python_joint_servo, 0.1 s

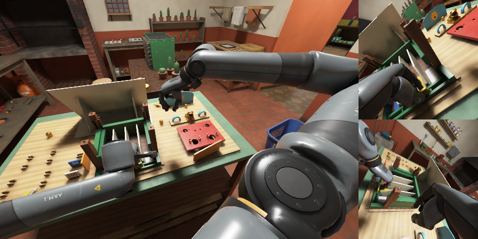R joints 90 118 -81 132 111 -49 -4, 485 -314 244, 4 -1 -100, 82 58 3, 13, tips 17 32 123, 25 62 125, 6 62 125, -13 41 66. L joints 79 32 -89 117 40 -74 91, 469 -117 64, -2 2 -100, -94 35 3, 5, tips 17 -35 124, 24 -56 125, 6 -57 125, -14 -43 57. Torso joints 629. Base. Head -39 40. Camera 116 -54 554, 60 -49 -64, -64 -77 0
right.servo_j([1.574, 2.059, -1.420, 2.306, 1.940, -0.851, -0.067])
right.gripper.move(0.013)
right.move_thumb(0.017, 0.032, 0.123)
right.move_index(0.025, 0.062, 0.125)
right.move_middle(0.006, 0.062, 0.125)
right.move_ring(-0.013, 0.041, 0.066)
left.servo_j([1.387, 0.567, -1.550, 2.042, 0.699, -1.296, 1.584])
left.gripper.move(0.005)
left.move_thumb(0.017, -0.035, 0.124)
left.move_index(0.024, -0.056, 0.125)
left.move_middle(0.006, -0.057, 0.125)
left.move_ring(-0.014, -0.043, 0.057)
torso.move(0.629)
base.move(0.000, 0.000, 0.000)
head.move(-0.689, 0.691)

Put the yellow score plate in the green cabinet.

right.gripper.move(0.014)
right.move_index(0.025, 0.062, 0.124)
right.move_ring(-0.013, 0.041, 0.067)
left.gripper.move(0.011)
left.move_thumb(0.017, -0.031, 0.124)
left.move_index(0.024, -0.060, 0.125)
left.move_middle(0.006, -0.060, 0.125)
left.move_ring(-0.013, -0.042, 0.057)
